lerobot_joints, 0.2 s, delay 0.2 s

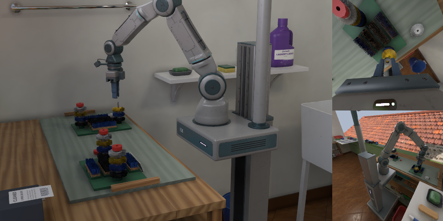R joints 28 24 -24 108 12 50 -20, 379 -346 1042, 0 -1 -100, -60 -80 1, 20. Torso joints 575. Base. Camera 896 1451 1465, -38 -89 -26, -92 40 -2
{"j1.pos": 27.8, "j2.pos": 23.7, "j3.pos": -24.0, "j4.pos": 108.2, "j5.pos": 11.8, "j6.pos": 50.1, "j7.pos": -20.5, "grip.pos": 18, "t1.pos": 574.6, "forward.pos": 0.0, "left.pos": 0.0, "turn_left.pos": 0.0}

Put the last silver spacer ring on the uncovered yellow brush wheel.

{"j1.pos": 28.7, "j2.pos": 25.0, "j3.pos": -23.8, "j4.pos": 107.3, "j5.pos": 12.3, "j6.pos": 49.6, "j7.pos": -21.3, "grip.pos": 0, "t1.pos": 574.6, "forward.pos": -0.1, "left.pos": 0.0, "turn_left.pos": 0.0}
